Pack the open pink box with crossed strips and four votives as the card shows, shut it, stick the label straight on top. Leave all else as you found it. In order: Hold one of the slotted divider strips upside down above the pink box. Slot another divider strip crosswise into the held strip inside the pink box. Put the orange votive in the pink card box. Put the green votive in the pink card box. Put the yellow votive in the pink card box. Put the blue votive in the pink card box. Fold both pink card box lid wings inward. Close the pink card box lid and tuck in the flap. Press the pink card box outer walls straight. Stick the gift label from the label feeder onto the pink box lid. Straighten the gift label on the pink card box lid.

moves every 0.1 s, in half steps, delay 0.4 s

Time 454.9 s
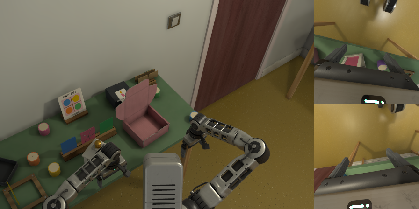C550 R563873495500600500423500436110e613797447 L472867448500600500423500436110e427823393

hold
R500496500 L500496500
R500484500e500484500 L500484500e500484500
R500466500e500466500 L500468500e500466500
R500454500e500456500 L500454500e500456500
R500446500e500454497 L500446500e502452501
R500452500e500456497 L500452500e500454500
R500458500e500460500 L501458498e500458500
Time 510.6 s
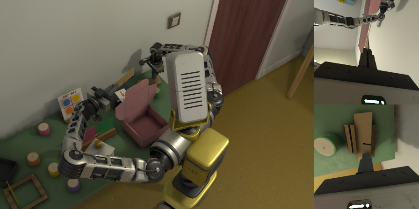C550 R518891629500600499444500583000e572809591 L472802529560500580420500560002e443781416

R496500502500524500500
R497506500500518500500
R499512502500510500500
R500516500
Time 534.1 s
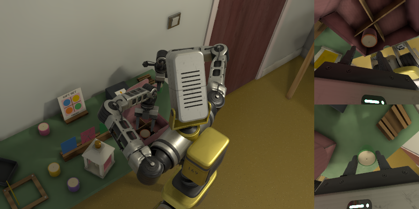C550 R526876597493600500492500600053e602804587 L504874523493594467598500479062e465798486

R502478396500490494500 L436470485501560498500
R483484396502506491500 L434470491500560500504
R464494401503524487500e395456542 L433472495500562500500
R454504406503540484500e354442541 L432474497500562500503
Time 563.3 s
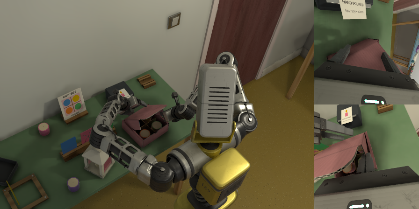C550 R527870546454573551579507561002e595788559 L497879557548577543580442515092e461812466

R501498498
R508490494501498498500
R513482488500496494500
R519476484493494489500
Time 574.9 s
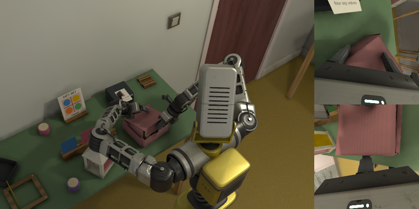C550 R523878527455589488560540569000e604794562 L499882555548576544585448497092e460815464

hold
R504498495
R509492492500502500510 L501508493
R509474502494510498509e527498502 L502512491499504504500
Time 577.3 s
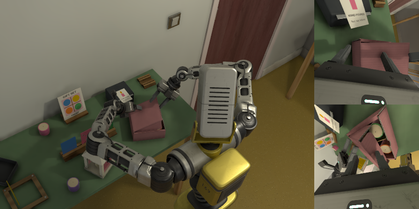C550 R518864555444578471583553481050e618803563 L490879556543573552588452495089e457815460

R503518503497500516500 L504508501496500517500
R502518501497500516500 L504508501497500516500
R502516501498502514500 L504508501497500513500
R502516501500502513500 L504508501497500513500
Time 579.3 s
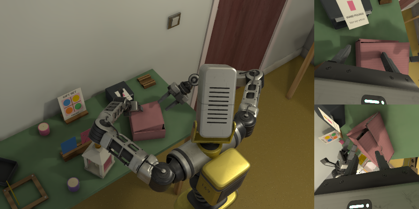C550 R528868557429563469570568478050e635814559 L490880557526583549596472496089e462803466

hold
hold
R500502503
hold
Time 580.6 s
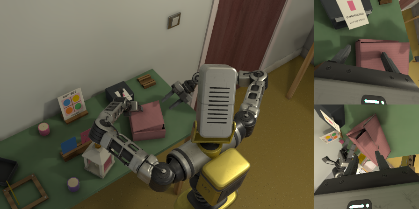C550 R532867558429563469570568478050e638813558 L490880557525583549596473496089e462803467

R468496562518482463481 L502512501494500529500e532480527
R463504568522480456500 L502512501496500523500e523490520
R461518564523480451500 L502514501497500516500e517496514
R458532549523482451500 Le509500508
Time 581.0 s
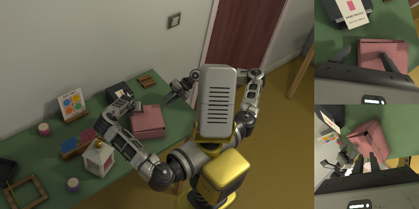C550 R529867563438572468578561486019e630810561 L491881557511588546599490497089e468796472

R456546533523482451500 L500508500
R454556513522484453500 L500500500
R457562495518486457500 L500486500e497498497
R475564489511492475500 L497462500
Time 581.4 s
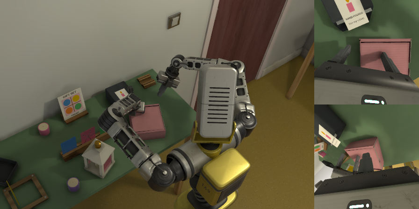C550 R521870576472593475595531507000e602805563 L491882557501590544600501496089e471794474

R491560492 L496448499
R501550498 L498452499
R501538496 L500468500
R500520497 L497484500
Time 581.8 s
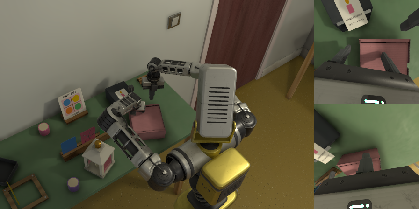C550 R512882577502599485598501519000e575809556 L491878557501590544600501497089e470793473

hold
hold
hold
hold
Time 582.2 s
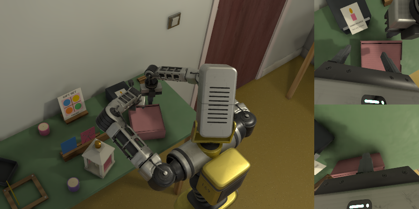C550 R513890576502599486598501519000e574814555 L490871557500590544600502497089e469790471

hold
R498500499
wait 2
R501500498
hold
L500500497499500502483
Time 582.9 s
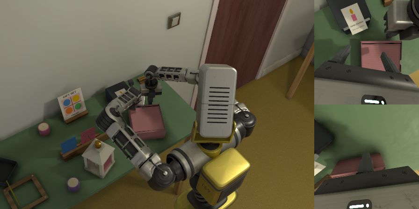C550 R512890576502599486598501519000e574814555 L490871557500590544600502497089e469790471

L505502485497496500500
L513504469493494499460
L525508443487490500460
L535512419482486500460
L542514405477484499468e496482486
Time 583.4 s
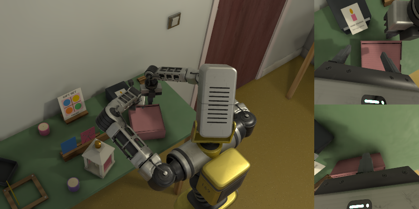C550 R513890576502599486598501519000e574814555 L490871556499590544600502497072e469789471

L543514400477484499500e493488486
L544518403479484497500e499486492
L544522406477486496500e504490498
R500502497 L537536426480490496500e506502508
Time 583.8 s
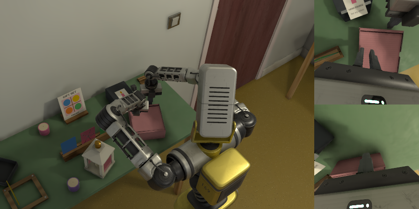C550 R513890576502599486598501519000e574814555 L497873542497594533600502506000e469784468

R501502496 L525548450487494497500
R502502494 L513558479493498499500e500538521
R502502494 L504558501e492556519
R502502491 L498544514e491552513
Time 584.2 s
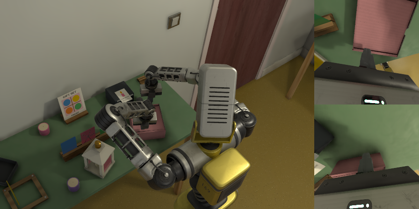C550 R513890576502599486598501519000e574814555 L506877522496598517599502516000e470782468

R502502491 L494524519e499528510
R504502493 L497510519
R504502493500502500500 L497506513
R508500494500508500500 L492504506500508500500
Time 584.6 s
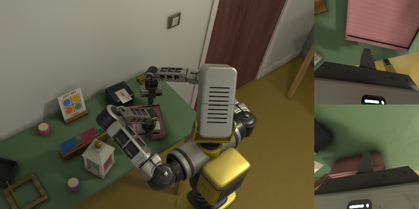C550 R513891574502599486598501519000e575813556 L508889518496599513598502518000e469792472

R513500490500516500500 L486500501500516500500
R520502486498522499500 L480498502501522498500
R524502478498524499500 L475498502501526498500
R524502475498528499500 L469498505503530500500
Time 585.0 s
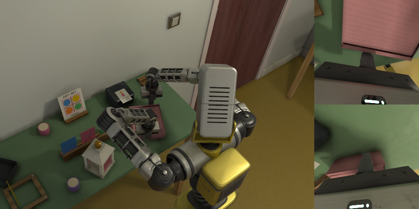C550 R514891573501599486598501517000e577812557 L507892521496599512599502517000e469794473

R528502474497532500500 L468498507502534501500
R529502469497536500500e535480511 L469498508502536501500
R529502467497538500500e532476509 L470498511503536500500
R527502462496538499500 L467498514503538500500
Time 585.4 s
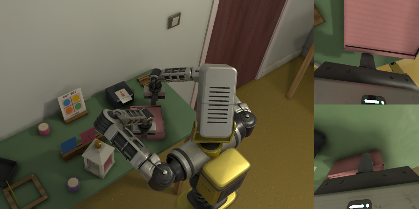C550 R518891571499599488600501501000e584809560 L503892520499599512600501500000e465794469

R527502460496538499500 L469498518503540500500
R524502457497538500500 L473498519503540500500
R522502456497536500500 L475498520503538500500
R516502456496534499500 L477498520503536500500
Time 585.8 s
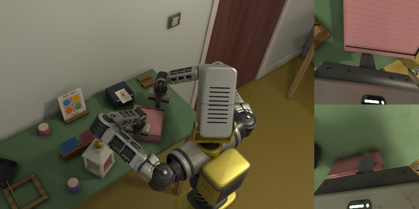C550 R524891566495599488596502474000e592804562 L496892521503599512596501474000e462796465

R515502458496534499500e514494502 L482498521503534500500
R511502459497532500500e516504503 L486498522503532500500
R508502462497528500500e516504503 L489498522501530498500
R505502467496524502500e507498501 L492500519503526497500
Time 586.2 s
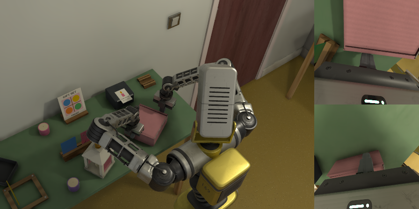C550 R530891559492599490585502448000e597800562 L490892524506599511585501447000e460800463

R502502470497518503500e498494499 L497500516504520498500
R500502479499510502500e496498499 L500498513503512500500
hold
hold
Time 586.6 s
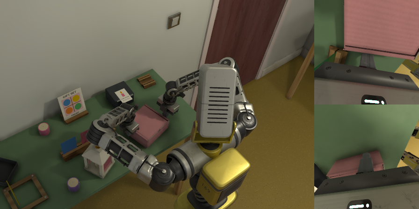C550 R533891553490599492571501430000e600799563 L486892527508599509571501430000e460802463

L506500505
L505498504
R501500498 L500496500
R507494504 L494490495
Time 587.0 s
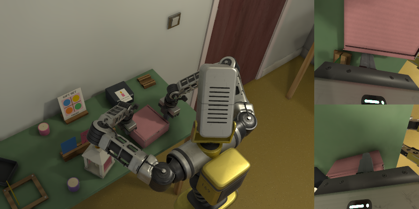C550 R533891550490599493566501425000e600799563 L485892529508599508566501425000e460803464

R510472506 L491466492
R508450509499500502510 L491442492501498498500
R499432510500500503507 L498428499498490499500
R487426512502496510516 L505430507496476499500e508454497
R454436529508490528500 L512448513493460499500
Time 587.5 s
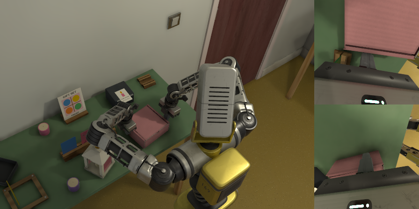C550 R534890551489599492567501425000e603798563 L484890528509599509566501425000e459801461

R424452546511486546538 L517468520493444499500
R408460553510486556500 L520478525493438496500
R405458553507486559500 L520478525491436495500
R405456553505488559500 L522478524493436496500
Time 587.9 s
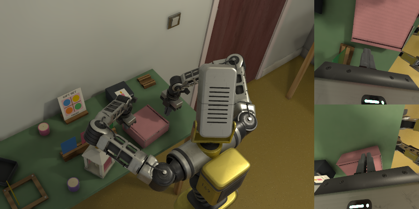C550 R532875553483598493568506427024e609793562 L484875528508599509575500434000e460792460

R406454551500492558500 L523478525494438495500
R410456552497496556500 L522478524495438493500
R417458548494498550503 L523478525495436493500
R439468537494500537500 L522478527497436492500e526482519
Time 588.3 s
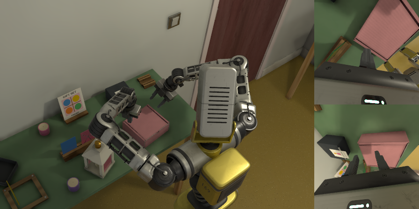C550 R513865564446584495566539436048e612800563 L489870533507600506597495475000e465789466

R461480524495502525500 L522478527497438492500
R482490511497502513500 L522478524498438490500
R493498502 L520480523499442492500
L514484517500456494500
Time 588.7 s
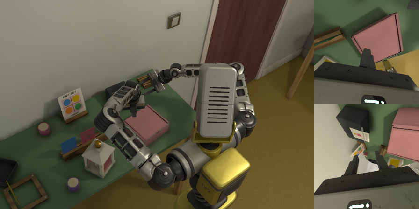C550 R494856575419557491549559436051e608814564 L494865539509599506597490522000e470786470

L511490512500472497500
L505496507501486498500
hold
hold
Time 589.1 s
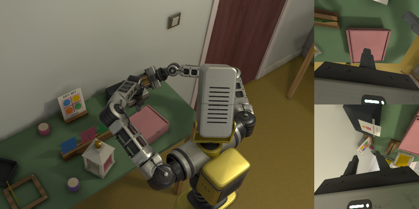C550 R491854577414550491543562435051e607816564 L498860544512599510577485562000e474783473

R499516502500498500500
R499538504
R498564506500498500500
R493580508500496500500
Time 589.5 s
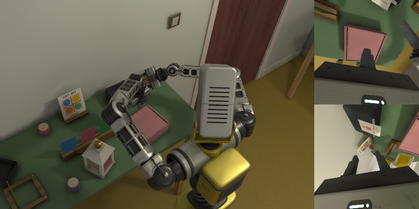C550 R491854577414550491543562435051e607816564 L499860545512599511571484568000e474782473

R485578505
R475566502500498500500
R466548497
R463534494
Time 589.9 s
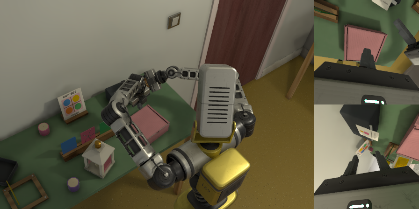C550 R490864578414551489545562435051e604825562 L499860545512599511571484568000e474782473

R466522497
R473516498500500500496
R487506497
R498498496500500500496
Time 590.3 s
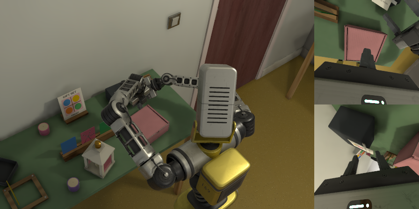C550 R484877578414550488546562436051e595833559 L499860545512599511571484568000e474782473

R504492495
R505490494500500500496
R504492495
R503494497500500500496
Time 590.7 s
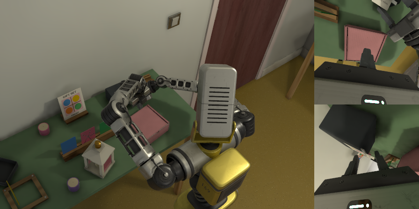C550 R480880577414550488546562436043e592835558 L499860545512599511571484568000e474782473

R501496498
R500498500500500500496
hold
R497500503500500500496
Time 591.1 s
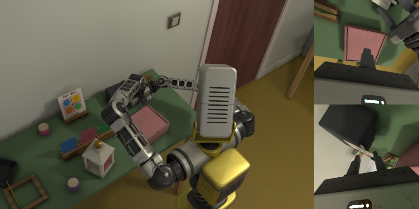C550 R481878576415550487546562436035e593833559 L499860545512599511571484568000e474783473

hold
R498500506500502500496
hold
R498502506502502501496
